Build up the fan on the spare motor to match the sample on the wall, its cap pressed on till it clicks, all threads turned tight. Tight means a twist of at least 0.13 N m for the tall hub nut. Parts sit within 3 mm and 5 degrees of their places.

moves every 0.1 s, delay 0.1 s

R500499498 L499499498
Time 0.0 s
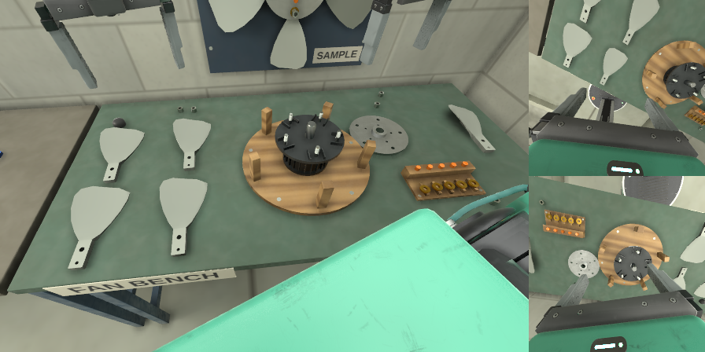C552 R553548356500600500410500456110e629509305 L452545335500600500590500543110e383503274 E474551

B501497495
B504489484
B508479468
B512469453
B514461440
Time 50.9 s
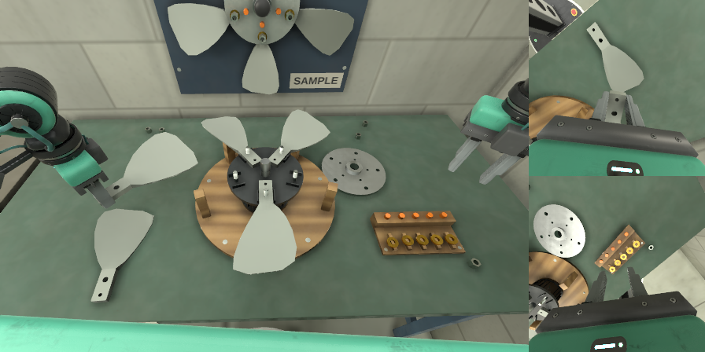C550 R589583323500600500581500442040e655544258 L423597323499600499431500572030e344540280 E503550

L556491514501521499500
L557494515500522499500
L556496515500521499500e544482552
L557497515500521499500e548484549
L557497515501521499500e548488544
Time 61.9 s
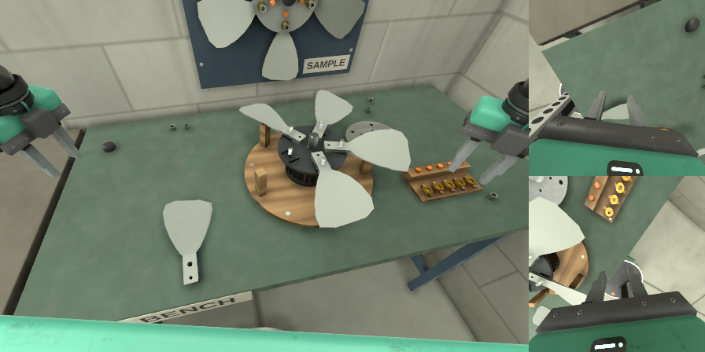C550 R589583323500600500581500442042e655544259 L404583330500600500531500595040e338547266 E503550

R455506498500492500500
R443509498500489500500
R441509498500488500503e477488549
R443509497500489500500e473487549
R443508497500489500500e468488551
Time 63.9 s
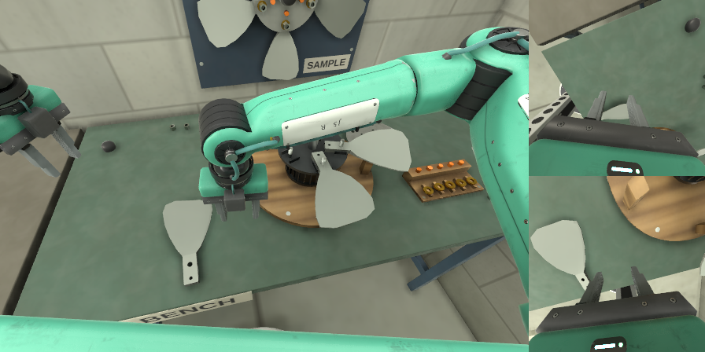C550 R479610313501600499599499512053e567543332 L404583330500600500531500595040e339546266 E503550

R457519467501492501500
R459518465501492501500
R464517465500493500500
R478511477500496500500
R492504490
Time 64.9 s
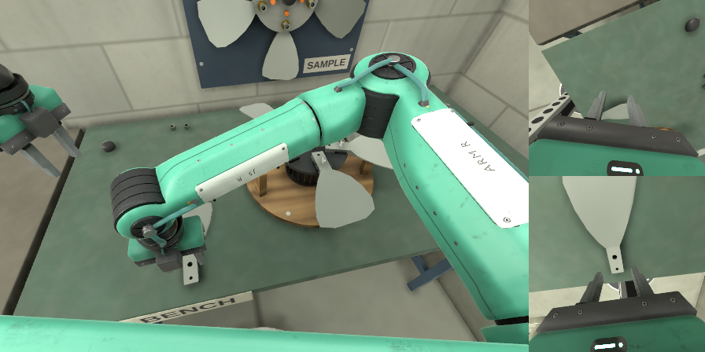C550 R457620295500600500597500526053e542549331 L404583330500600500531500595040e339546266 E503550

R504531490
R504535492
R503526497
R502515499
R501505499
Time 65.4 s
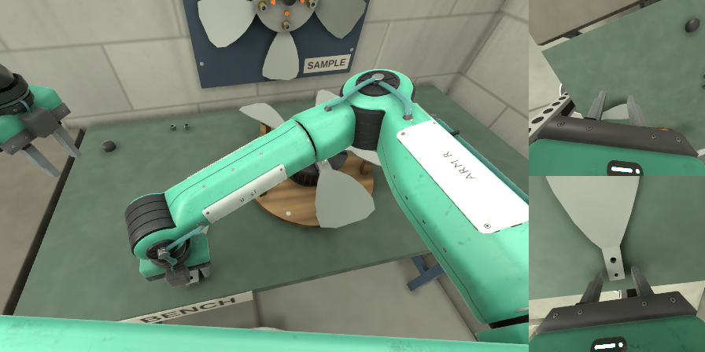C550 R458634292500600500597500526053e541556331 L404583330500600500531500595040e339546266 E503550

hold
hold
R501499499500500500460
R501499499500500500460
R501500499500500500460
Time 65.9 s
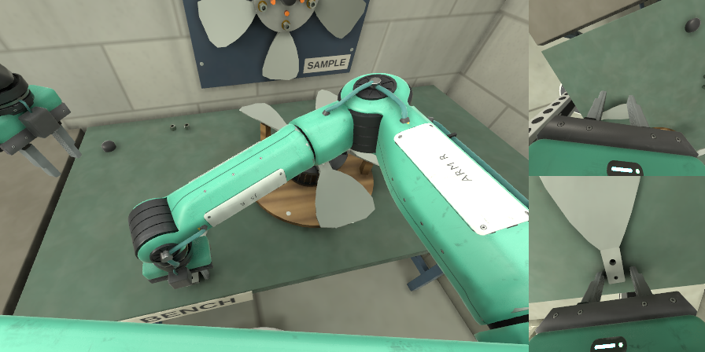C550 R458634292500600500597500526030e540556331 L404583330500600500531500595040e339546266 E503550

R501500499500500500470
hold
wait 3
R501490499
R501478500500499500500
R504465507501497500500
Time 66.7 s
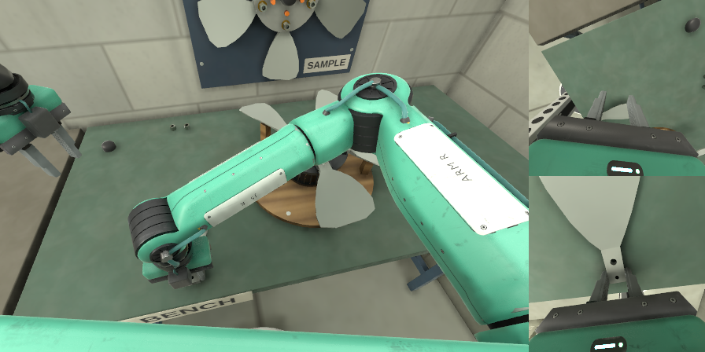C550 R458632292500600499597500526030e541554331 L404583330500600500531500595040e339546266 E503550

R508460517501494500500
R516466529500488501500
R523477539500483501500
R527482545500480500500
R529483545500478500500
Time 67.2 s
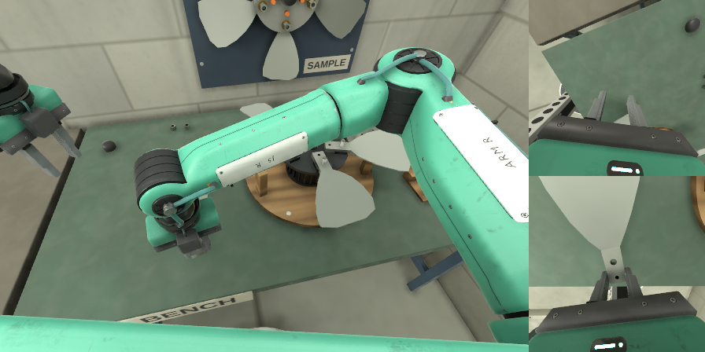C550 R465616307499600500589501545030e557546332 L404583330500600500531500595040e339546266 E503550

R530483541500476500500e539491499
R532482539501474500500
R534481537501472500500
R535480536501471500500
R535480533500470501500
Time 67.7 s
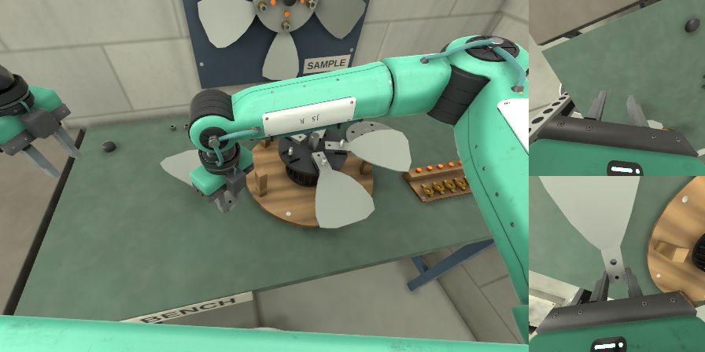C550 R482608328500600500560500580030e577543330 L404583330500600500531500595040e339547266 E503550

R535480531500471500500
R536480531501470500500
R536481531501470500500
R535484531500471501500
R535486531500471500500
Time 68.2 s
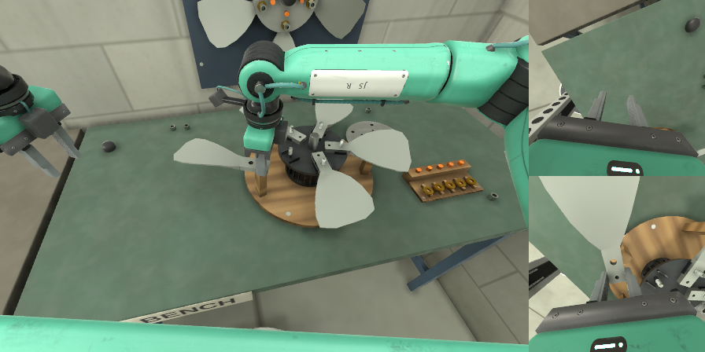C550 R500598345500600500510500599030e593541326 L404583330500600500531500595040e339547265 E503550

R535489531501471500500
R535490531501471500500
R535493531500470501500e518500492
R534495529500472500500e515500493
R522500518501483500500
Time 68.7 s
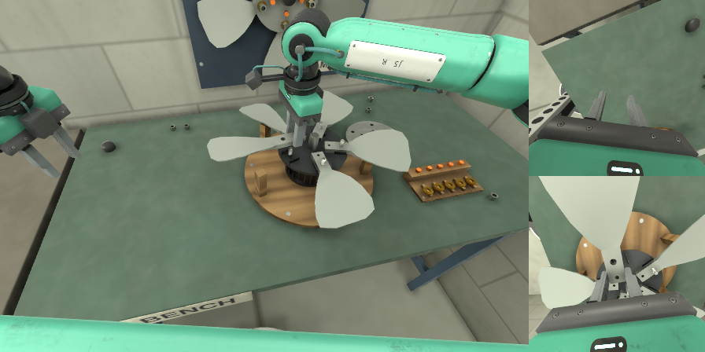C550 R518594362500600499458501591030e604542321 L404583330500600500531500595040e338547265 E503550

R508505506501493500500
R501507500
R500504498
hold
hold
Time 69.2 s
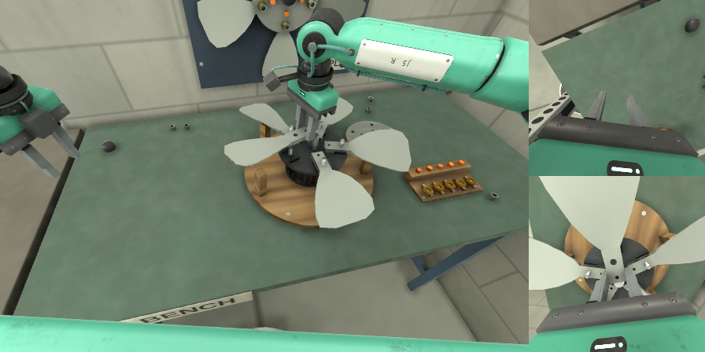C550 R521596365501600500449500586030e605543321 L404583329500600500531500595040e339547265 E503550

hold
hold
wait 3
R496506496499502501500
R493513494
R494516495
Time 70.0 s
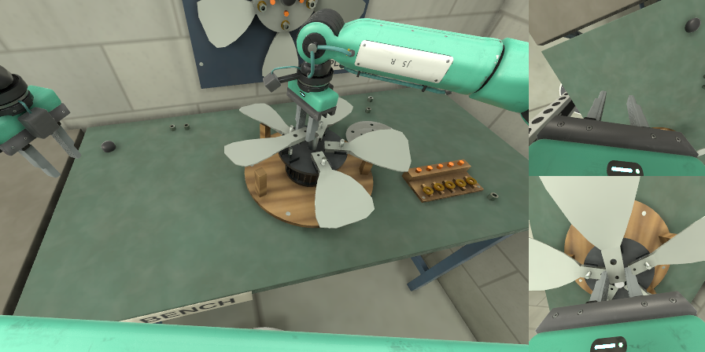C550 R520598364500600499450500587030e604545322 L404583330500600500531500595040e338547265 E503550

R498515497
R501515498
R502516499500501500500
R501517499
R500515499
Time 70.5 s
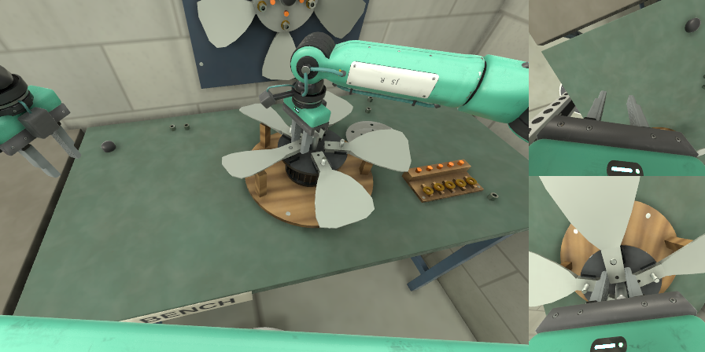C550 R519607364500600499451501587030e603549322 L404583329500600500531500595040e338547265 E503550

R501509499
R501503499
R501501499500500501500
hold
hold
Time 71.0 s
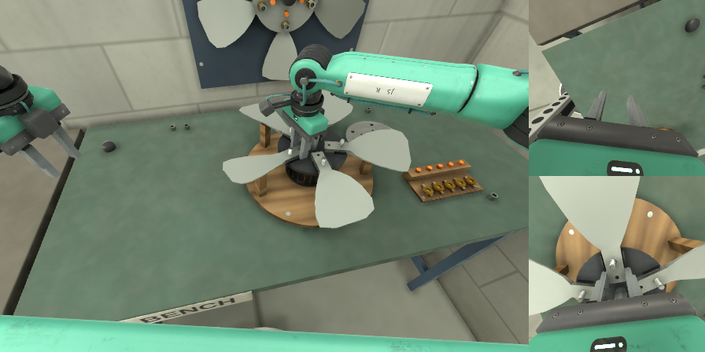C550 R519610364500600500451500587030e604550322 L404583330500600500531500595040e338547266 E503550

R501501499500500500510
hold
hold
hold
R501493499
